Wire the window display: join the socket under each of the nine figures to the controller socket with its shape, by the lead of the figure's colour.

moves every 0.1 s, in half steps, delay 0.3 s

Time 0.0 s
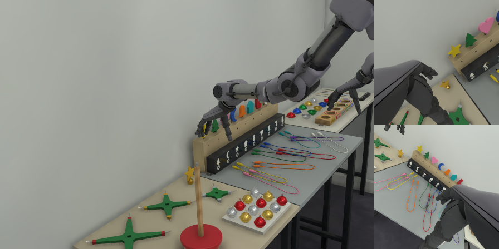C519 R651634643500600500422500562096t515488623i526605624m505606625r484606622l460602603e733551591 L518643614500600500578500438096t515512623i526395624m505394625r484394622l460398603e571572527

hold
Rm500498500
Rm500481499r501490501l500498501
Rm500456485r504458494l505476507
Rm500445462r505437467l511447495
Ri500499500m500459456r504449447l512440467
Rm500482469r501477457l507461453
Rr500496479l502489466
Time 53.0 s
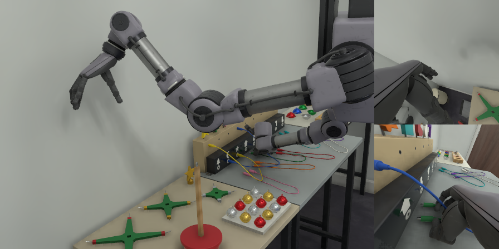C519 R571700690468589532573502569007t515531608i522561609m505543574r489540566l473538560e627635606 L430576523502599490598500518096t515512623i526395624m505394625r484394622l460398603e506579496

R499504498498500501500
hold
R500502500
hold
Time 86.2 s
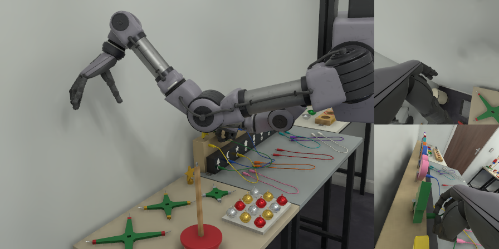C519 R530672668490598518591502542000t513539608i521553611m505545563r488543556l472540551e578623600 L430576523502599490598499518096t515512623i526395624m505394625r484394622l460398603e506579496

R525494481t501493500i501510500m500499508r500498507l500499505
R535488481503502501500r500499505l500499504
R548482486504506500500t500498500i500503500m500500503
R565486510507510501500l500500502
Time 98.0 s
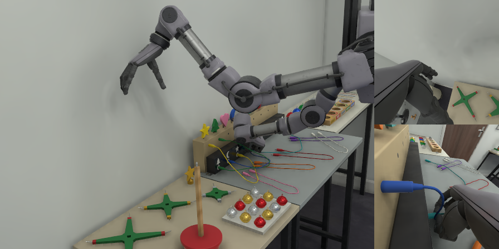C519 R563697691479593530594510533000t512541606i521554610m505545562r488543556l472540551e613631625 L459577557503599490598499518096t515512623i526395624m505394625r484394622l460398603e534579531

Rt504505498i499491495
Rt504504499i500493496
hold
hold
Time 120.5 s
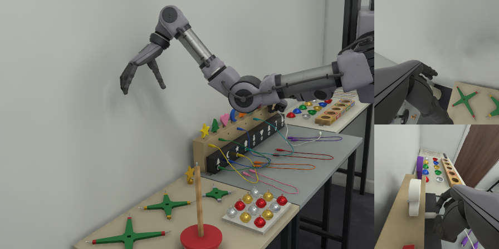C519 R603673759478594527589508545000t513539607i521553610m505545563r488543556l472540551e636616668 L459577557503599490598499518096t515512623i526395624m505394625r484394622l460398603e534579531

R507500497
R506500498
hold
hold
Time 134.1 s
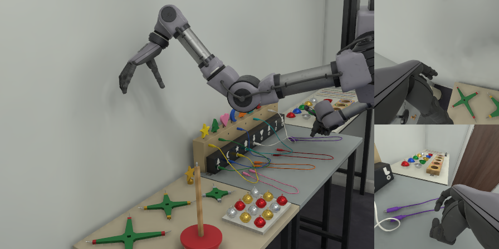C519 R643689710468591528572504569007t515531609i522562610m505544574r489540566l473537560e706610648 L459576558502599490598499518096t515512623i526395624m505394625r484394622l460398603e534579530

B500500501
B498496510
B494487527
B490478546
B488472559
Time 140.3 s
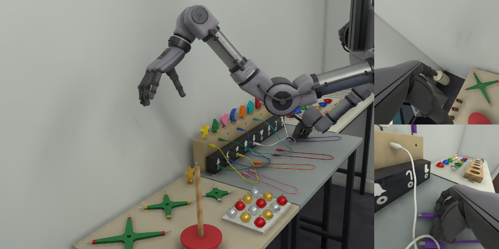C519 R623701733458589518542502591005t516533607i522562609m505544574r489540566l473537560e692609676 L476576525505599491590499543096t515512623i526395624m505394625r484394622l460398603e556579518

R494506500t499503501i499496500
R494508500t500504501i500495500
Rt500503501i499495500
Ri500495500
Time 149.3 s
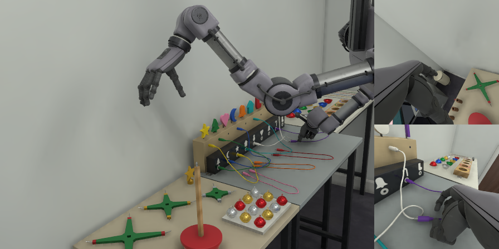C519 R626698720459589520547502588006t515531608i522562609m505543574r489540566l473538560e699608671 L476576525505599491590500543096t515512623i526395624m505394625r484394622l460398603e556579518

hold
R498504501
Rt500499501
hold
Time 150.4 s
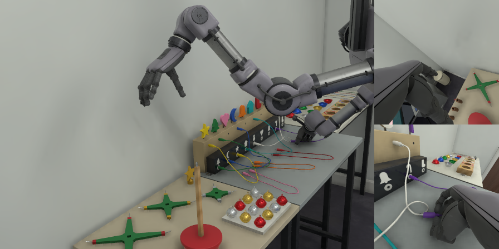C519 R624701720459589520547502588002t516534607i522558610m505543574r489540566l473538560e696613668 L476576525505599491590499543096t515512623i526395624m505394625r484394622l460398603e556579518

Rt500499500i500499498m500500499r500500499l500500499
Rt500502500i500497497m500500497r500500497l500500498
Rt500506499i499494496l500500497
R503498501t500509498i499492495m500500497r500500497
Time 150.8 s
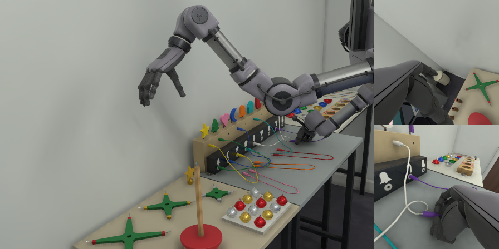C519 R624701720459589520547502588000t516534607i522555610m505543574r489540566l473538560e696613668 L476576525505599491590499543096t515512623i526395624m505394625r484394622l460398603e556579518

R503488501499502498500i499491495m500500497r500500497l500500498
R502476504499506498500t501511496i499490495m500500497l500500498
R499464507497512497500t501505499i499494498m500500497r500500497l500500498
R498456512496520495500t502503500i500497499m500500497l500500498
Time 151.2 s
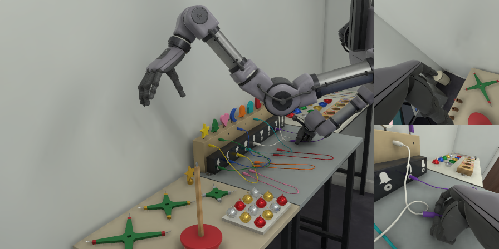C519 R624701720459589520547502588000t515536606i521553607m505543571r489540563l473538557e696613668 L476576525505599491590500543096t515512623i526395624m505394625r484394622l460398603e556579518

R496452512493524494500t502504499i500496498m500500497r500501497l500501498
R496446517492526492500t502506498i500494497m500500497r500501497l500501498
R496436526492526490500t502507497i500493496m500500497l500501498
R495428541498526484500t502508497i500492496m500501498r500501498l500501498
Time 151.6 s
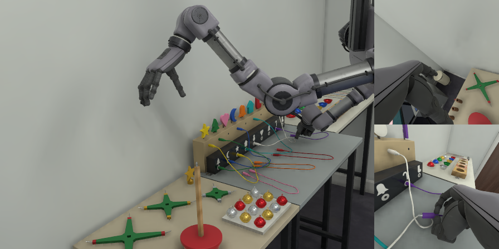C519 R624694722464591522556503583000t515537607i521553609m505543567r489540559l473538554e696609674 L476576525505599491590499543096t515512623i526395624m505394625r484394622l460398603e556579518

R495428556503526475500t502509496i499491495
R495444576501528476500t502511495i499490494m500501499r500502499l500501499
R499460596494530481500m500501499
R505474611490530491500i499490493
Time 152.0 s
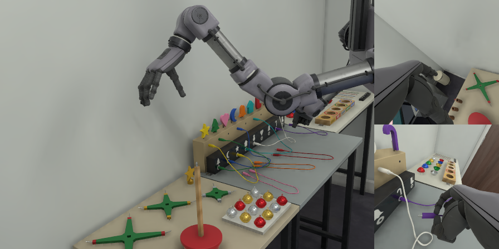C519 R624680728476594524570500571000t515538607i521552609m505544563r488542556l472539552e688595690 L476576525505599491590499543096t515512623i526395624m505394625r484394622l460398603e556579518

R507482614488526503500i499490494
R504488604491520510500
R500490593495516513500
R493494577495514509500
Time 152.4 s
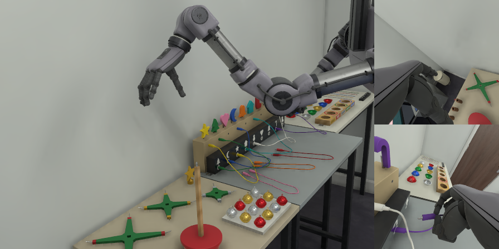C519 R625673748490597523583495556000t513538607i521551609m505545563r488543555l472540551e672580704 L476576525505599491590500543096t515512623i526395624m505394625r484394622l460398603e556579518

R484500556496512502500
R479506533497510497500
R478508516498508496500
R484504509499506498500
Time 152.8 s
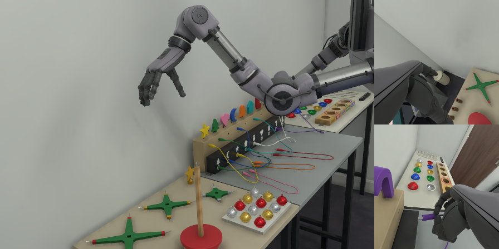C519 R624671767486597520589503546000t513538607i521551609m505545562r488543555l472540551e667580705 L476576525505599491590499543096t515512623i526395624m505394625r484394622l460398603e556579518

R491504504499504498500t503508497i499492495
R495502504t503504499i500495498
R498502501502502499500
Rt503505498
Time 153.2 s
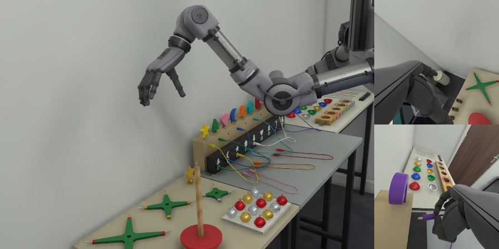C519 R620672770489598518591503541000t513538607i521551609m505545562r488543555l472540551e661597699 L476576525505599491590500543096t515512623i526395624m505394625r484394622l460398603e556579518

hold
hold
R497500503503502503500
R494500507506506508500
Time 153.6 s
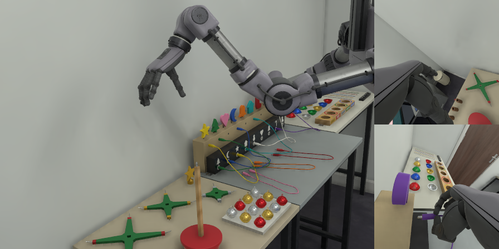C519 R620672770489598519592502540000t514537608i521551610m505545562r488543555l472540551e660599698 L476576525505599491590499543096t515512623i526395624m505394625r484394622l460398603e556579518

R492500508506506508500
R490500508
R489500509
R489500509
R485498511
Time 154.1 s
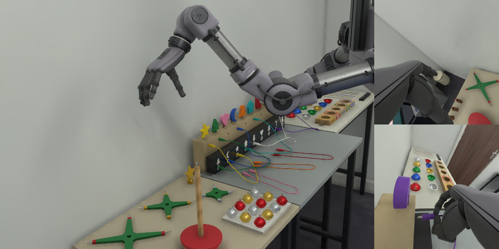C519 R619672772486597522593505537000t514537608i521551610m505545562r488543555l472540551e660599698 L476576525505599491590499543096t515512623i526395624m505394625r484394622l460398603e556579518

R477494512t502506497i499494496
R469492515t503507497i500492495
R468492518t503508497i499491494
R470490517t504508496i499489493
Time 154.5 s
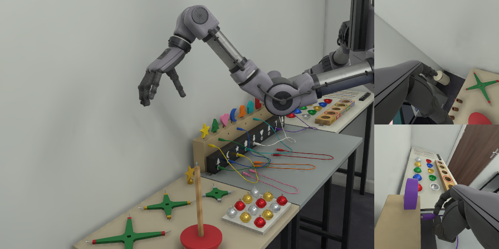C519 R617673773486597522593505537000t514538608i521552610m505545562r488543555l472540551e656602697 L476576525505599491590499543096t515512623i526395624m505394625r484394622l460398603e556579518

R473490513t505509496i499487492
R473490513t505509495i499486491
R475490513
R488494507
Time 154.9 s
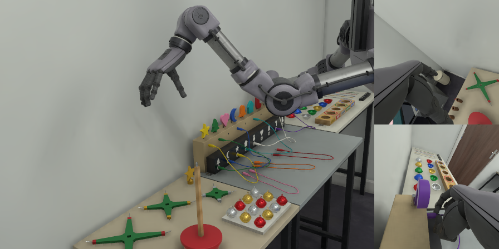C519 R615672774487597522593504536000t512541607i521554610m505545562r488543555l472540551e650605695 L476577525505599490590499543096t515512623i526395624m505394625r484394622l460398603e556579518

R506498500t505508496
R510500498
hold
hold
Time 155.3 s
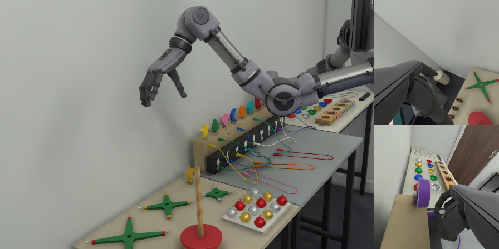C519 R615672774487597522593504536000t512541607i521554610m505545562r488543555l472540551e650605695 L476577524505599491590499543096t515512623i526395624m505394625r484394622l460398603e556579518

hold
Rt504507497i499489494
R504500498t503504499i499493496
R506500498
Rt503505498
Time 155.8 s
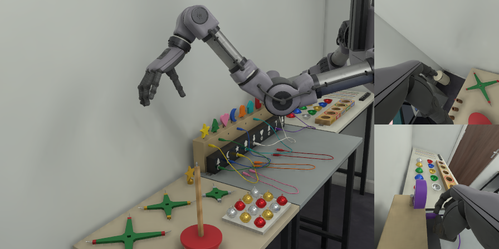C519 R615672774486596523593505537000t513540607i521553610m505545562r488543555l472540551e654603696 L476576525505599491590499543096t515512623i526395624m505394625r484394622l460398603e556579518

Rt503507497i499492495
Rt503509496i499491494
Rt503510495i499490493
R503502497
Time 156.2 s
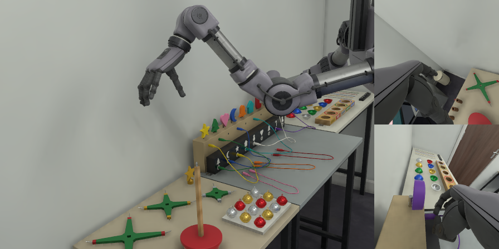C519 R616672774486596523593505537000t513538609i521552610m505545562r488543555l472540551e654602696 L476576525505599491590499543096t515512623i526395624m505394625r484394622l460398603e556579518

R507502495t503505497i500496496m500499504r500498503l500499502
R511500491t502497499i500505498m500499508r500499505l501498505
R520498485t502493500i501510499m500500508r500498507l501498506
R526494480t501493500i501510500m500500506l500498506
R525486472503498501500t500495500m500500505r500499505l500500504
R524480464503496501500i500502501r500499504
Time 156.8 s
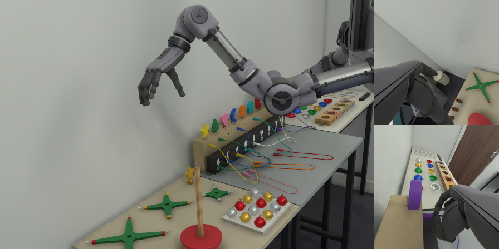C519 R617672773486596523593505537000t515537608i521554608m505544568r488542559l473538554e656601697 L476576525505599491590499543096t515512623i526395624m505394625r484394622l460398603e556579518

R513486438501494497500
R495494411501492491500
R479504392502490488500t500501501
R474506385504488490500
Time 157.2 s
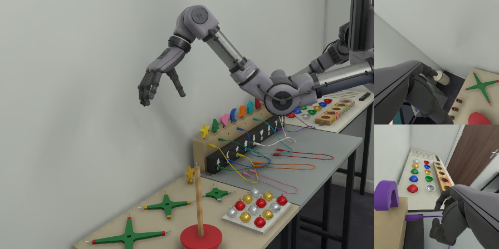C519 R623669767485596525592504539008t515531608i522562609m505544574r489540566l473538559e666587703 L476576525505599491590499543096t515512623i526395624m505394625r484394622l460398603e556579518

R472506382507486495500t500501500
R472504382509486501500
R473504383508486510500
R474504381505488517500
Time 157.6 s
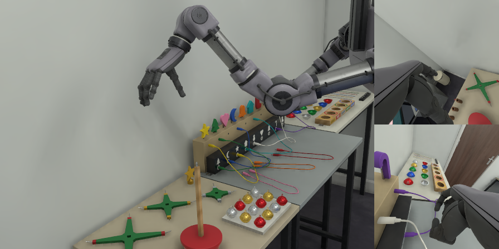C519 R619670745490596526589496546007t515531609i522562610m505544574r489540566l473538559e669582704 L476576525505599491590499543096t515512623i526395624m505394625r484394622l460398603e556579518

R475504383501488519500
R473506383501490513500
R473520388503490507500
R472538390506488504500
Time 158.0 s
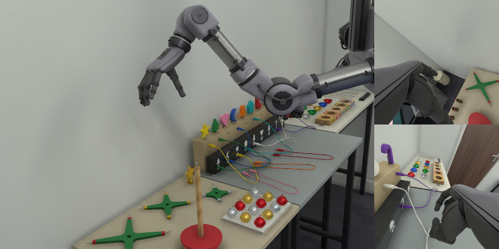C519 R614670721481594529584501554006t515532608i522562610m505544574r489540566l473538559e678601692 L476576525505599491590499543096t515512623i526395624m505394625r484394622l460398603e556579518

R479558413506488504500
R487578443508488503500
R494580470508488503500
R496572484505488502500
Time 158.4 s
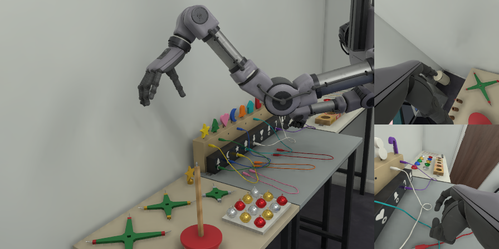C519 R609675699474592529580503560006t515532608i522562610m505544574r489540566l473538559e681626662 L476576525505599491590500543096t515512623i526395624m505394625r484394622l460398603e556579518

R496556491503490503500
R498538494503492503500
R500524496
R501514497
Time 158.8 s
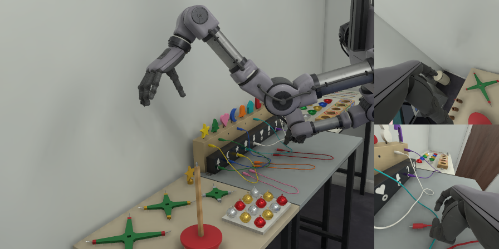C519 R607691693470590531575502567006t515532608i522562610m505544574r489540566l473538559e680634642 L476576525505599491590500543096t515512623i526395624m505394625r484394622l460398603e556579518

R500508500500498500500
hold
hold
hold
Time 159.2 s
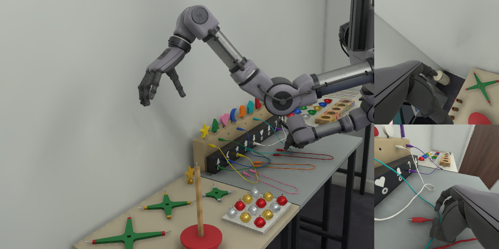C519 R607695692468589531573502569006t515532608i522562610m505544574r489540566l473538559e680635639 L476576525505599491590499543096t515512623i526395624m505394625r484394622l460398603e556579518

hold
hold
hold
R496498502
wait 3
R493506503
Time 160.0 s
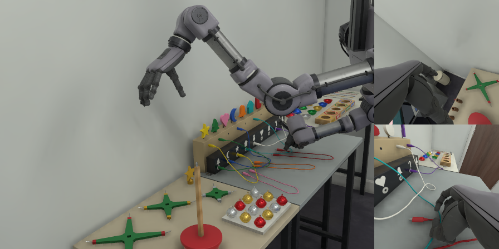C519 R607695692468589531572502569006t515532608i522562610m505544574r489540566l473538559e680635639 L476576525505599491590499543096t515512623i526395624m505394625r484394622l460398603e556579518

R486512508
R480518510
R479524513503500501500
R484522509
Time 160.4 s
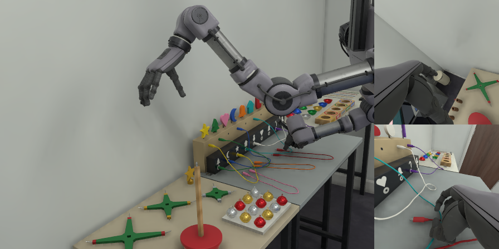C519 R606696692468590531572502569006t515532608i522562610m505544574r489540566l473538559e679635639 L476576525505599491590499543096t515512623i526395624m505394625r484394622l460398603e556579518

R489516505
R496510502
R498506501
R500504500
